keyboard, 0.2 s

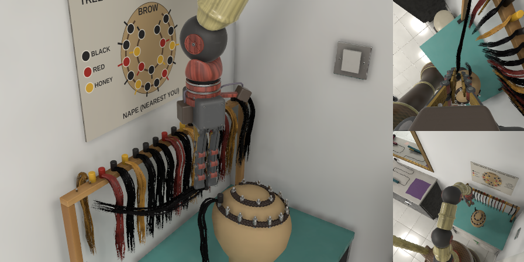R 12 482 761, 0 100 0, -37 0 93, 12. Base. Camera 1543, 0 45 89, 100 0 0

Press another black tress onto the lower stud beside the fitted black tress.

> d26 f29 w15 q5 x12
